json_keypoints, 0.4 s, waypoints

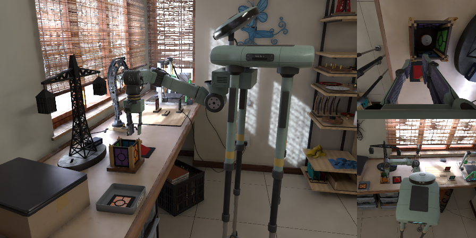R 493 418 946, 0 1 -100, 98 20 0, 26. Base. Camera -182 1475 1370, 38 -88 -29, -92 -39 -1
{"arm": {"points": [493.2, 416.9, 1065.7, 470.4, 413.3, 945.7, 515.4, 422.4, 945.6]}, "base": [0.0, 0.0, 0.000]}

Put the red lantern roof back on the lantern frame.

{"arm": {"points": [530.7, 330.5, 1037.0, 493.8, 323.0, 917.1, 567.3, 337.8, 917.0]}, "base": [-0.2, 0.0, 0.000]}
